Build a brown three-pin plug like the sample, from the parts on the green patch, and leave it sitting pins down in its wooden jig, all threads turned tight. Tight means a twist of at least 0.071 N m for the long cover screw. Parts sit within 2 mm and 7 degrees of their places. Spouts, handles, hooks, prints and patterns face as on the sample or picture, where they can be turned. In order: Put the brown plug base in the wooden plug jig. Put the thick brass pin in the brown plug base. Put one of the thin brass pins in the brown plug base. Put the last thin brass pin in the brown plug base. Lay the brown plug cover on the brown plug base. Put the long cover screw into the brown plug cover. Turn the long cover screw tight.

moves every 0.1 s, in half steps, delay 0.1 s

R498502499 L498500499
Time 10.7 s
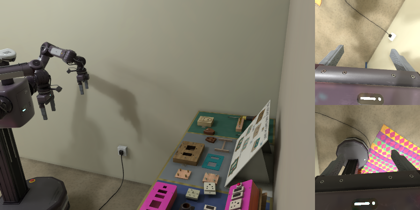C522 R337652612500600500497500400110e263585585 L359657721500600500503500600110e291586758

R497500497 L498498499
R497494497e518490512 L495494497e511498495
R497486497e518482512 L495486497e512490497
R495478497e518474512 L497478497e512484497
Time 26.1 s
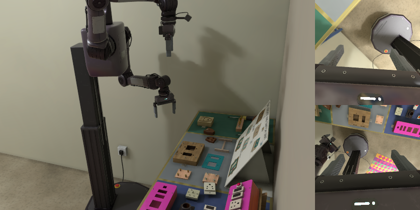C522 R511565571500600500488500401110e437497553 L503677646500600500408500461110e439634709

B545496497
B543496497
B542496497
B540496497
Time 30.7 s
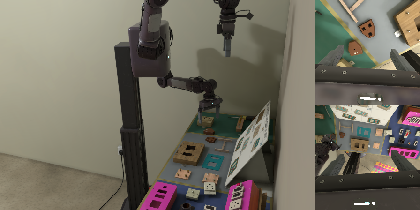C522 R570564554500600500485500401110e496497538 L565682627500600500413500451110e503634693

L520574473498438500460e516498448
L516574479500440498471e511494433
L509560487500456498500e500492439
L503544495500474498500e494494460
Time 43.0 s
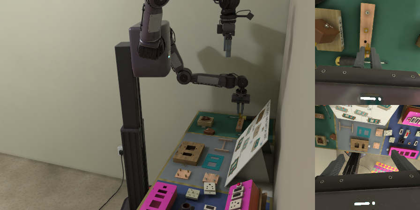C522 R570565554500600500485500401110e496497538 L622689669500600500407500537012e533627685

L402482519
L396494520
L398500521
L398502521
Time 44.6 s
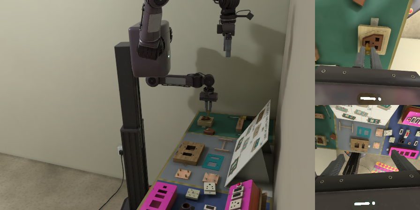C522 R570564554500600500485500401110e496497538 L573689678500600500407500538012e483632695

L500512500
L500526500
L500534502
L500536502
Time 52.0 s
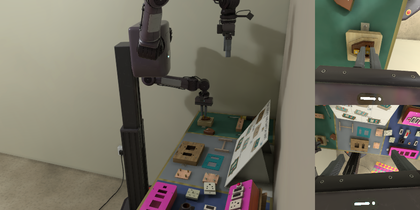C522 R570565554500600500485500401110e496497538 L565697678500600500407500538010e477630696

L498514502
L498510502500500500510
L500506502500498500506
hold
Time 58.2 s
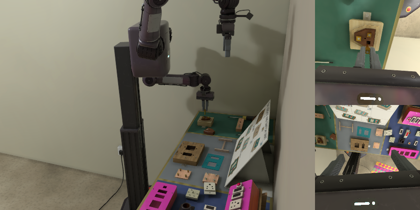C522 R570564554500600500485500401110e496497538 L567689684500600500407500537010e478630694

L500506502
hold
hold
hold
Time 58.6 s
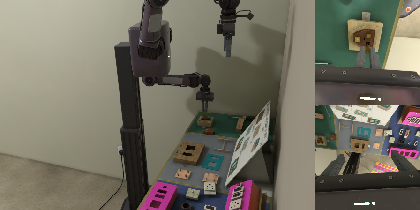C522 R570565554500600500485500401110e496497538 L568691684500600500407499537010e478630694

hold
L498510502
L498524502
L498532502
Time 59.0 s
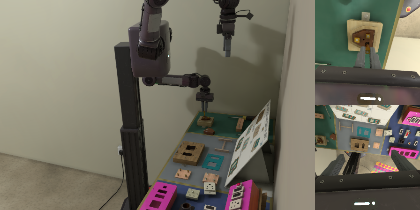C522 R570564554500600500485500401110e496497538 L567692684500600500407500537010e478630694

L500534500
L498528500
L498518502
L498512502
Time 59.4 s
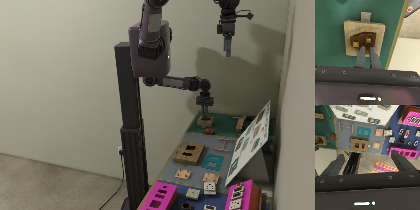C522 R570564554500600500485500401110e496497538 L567699684499600500407499537010e478630694

L500510502
hold
hold
L498500500
hold
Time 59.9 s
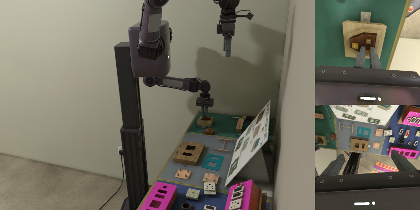C522 R570564554500600500485500401110e496497538 L567701684500600500407500537010e479630693

hold
L498500502498500500510
L498500502498500500506
hold
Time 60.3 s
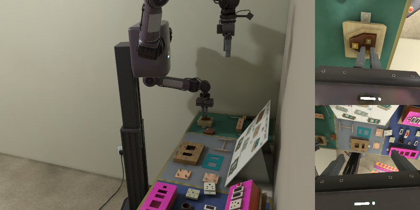C522 R570564554500600500485500401110e496497538 L567701684500600500407500537010e478630693

hold
hold
hold
hold
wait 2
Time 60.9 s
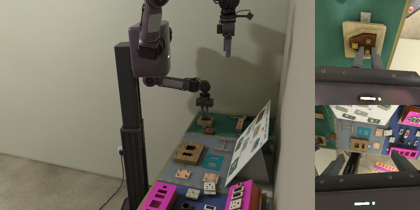C522 R570564554500600500485500401110e496497538 L567701684500600500407500537016e478630693

hold
L498490502
L498476502
L499470484500504500500
L503472454500514500500
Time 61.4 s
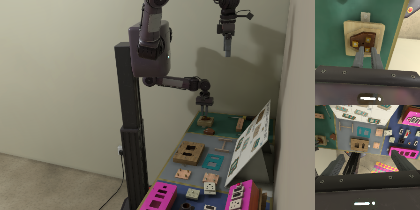C522 R570564554500600500485500401110e496497538 L567698683500600500407500537016e478630693

L504480427500520500540
L505490411500522500540
L504498407500524500540
L504500407500524500540
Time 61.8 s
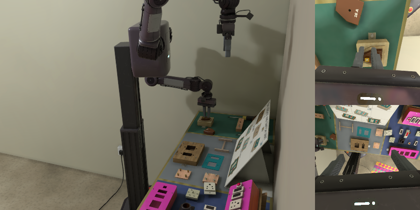C522 R570564554500600500485500401110e496497538 L568694666500600500414500551016e482631697

L503508411500524500540
L504524419498524500540
L501534441498520500527
L500534469498512500500
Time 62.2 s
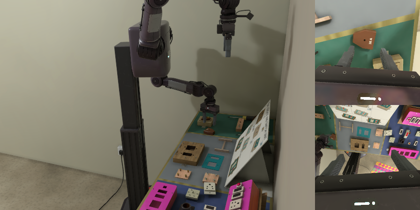C522 R570565554500600500485500401110e496497538 L570698648500600500425500566067e493633697

L500526492498506500500
L498514500
L498506502
hold
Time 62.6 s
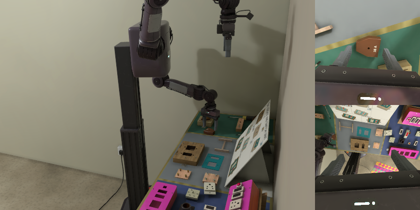C522 R570564554500600500485500401110e496497538 L570703645500600500428500569073e495634695

hold
hold
L500514502
L500528502500502500500e512500502
L500528502e512500502
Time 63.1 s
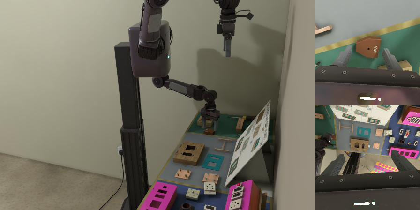C522 R570564554500600500485500401110e496497538 L570705645500600500428500569073e495634694

L499520504
L500510502
hold
L498498502
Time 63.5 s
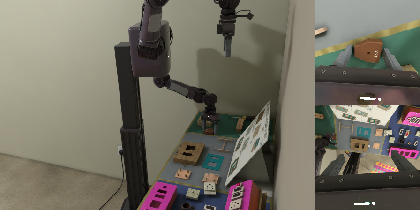C522 R570565554500600500485500401110e496497538 L570710645500600500428500570073e497634695

L498498502500500500480
hold
hold
hold
hold
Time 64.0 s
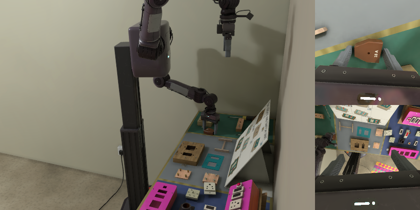C522 R570564554500600500485500401110e496497538 L570710645500600500428500570066e497634695

hold
L498496502
L498484502
L499466504500498498490
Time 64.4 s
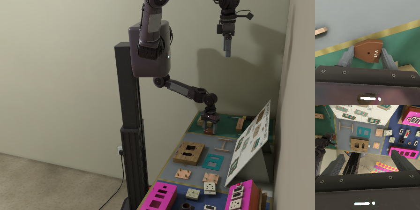C522 R570565554500600500485500401110e496497538 L570709645500600500428500570060e497634695

L498442510500494498500
L498426520500488500500
L497432546500480502500
L496446571500474500500
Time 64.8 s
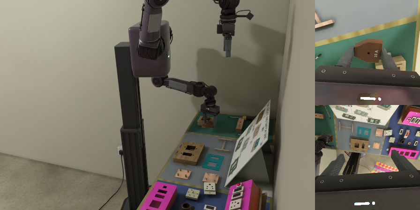C522 R570564554500600500485500401110e496497538 L570696648501600500424501564060e494633696

L497470587500474500500
L497490595500474500500
L496500593502474500500
L497504585502478500500
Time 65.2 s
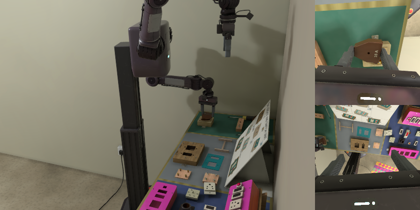C522 R570564554500600500485500401110e496497538 L569690668500600499412500547060e484632697

L497508565500484500500
L499512538500488500500
L498510518
L499508506
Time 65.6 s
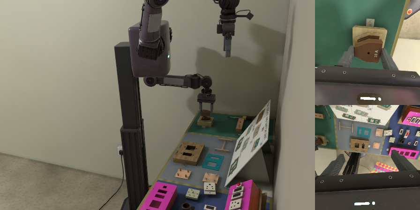C522 R570564554500600500485500401110e496497538 L569692679500600500407500537060e480631694

hold
hold
hold
L498514500
L498528500
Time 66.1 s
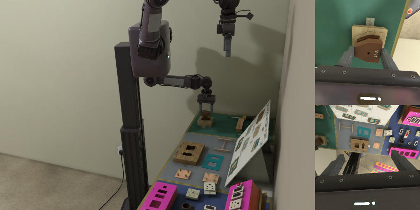C522 R570564554500600500485500401110e496497538 L569693680500600500407500537060e480631695

L498524500
L498516502
L500514502
L498512502
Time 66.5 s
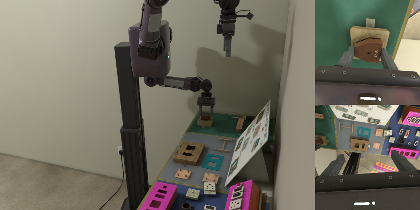C522 R570564554500600500485500401110e496497538 L569698680500600500407500537060e481631694

L498506500
hold
hold
L500500502500500500510
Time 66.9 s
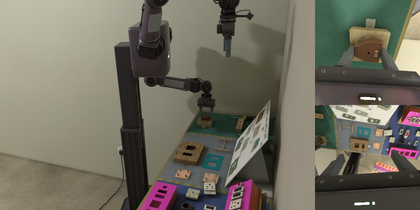C522 R570564554500600500485500401110e496497538 L569700680500600500407500537060e481631694

hold
L498500502
hold
hold
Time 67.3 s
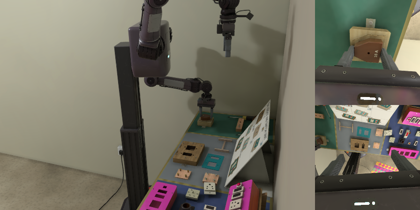C522 R570564554500600500485500401110e496497538 L569700680500600500407500537067e481631694

hold
L498496502
L498484502
L502470498500498498500
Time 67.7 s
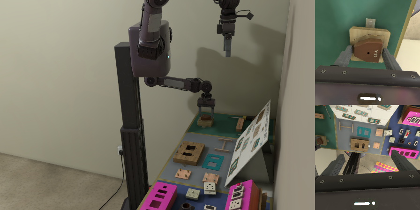C522 R570564554500600500485500401110e496497538 L569700680500600500407500537070e481631694

L523464486500482498500
L549466471500462500500
L572478457500448502500
L584492447500440500460
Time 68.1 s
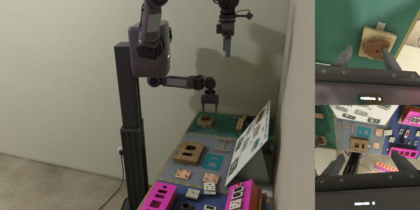C522 R570564554500600500485500401110e496497538 L577693675500600500402500518070e486632695

L589498444500436500460
L588498446500436500460
L588498446500438498500
L586500446498438498500
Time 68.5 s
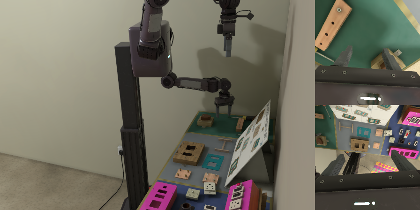C522 R571565554500600500485500401110e496497538 L597693663499600501405499469070e509634689

L584506447498438498500
L579516452500440498500e589462440
L553528468500452498500e564466454
L525536485500468498460e536476471
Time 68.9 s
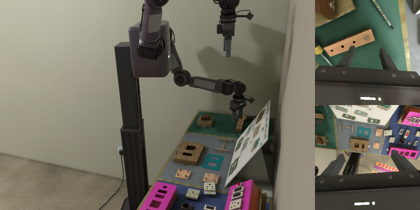C522 R570565554500600500485500401110e496497538 L615695651499600501429500430050e529627677

L507528495498484498500e517488487
L498514502e507496497
L495506503500500500500e504498501
Le506498499
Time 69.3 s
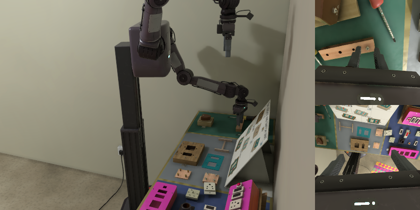C522 R570564554500600500485500401110e495497538 L617701650500600500437500422029e534624673

hold
hold
hold
hold
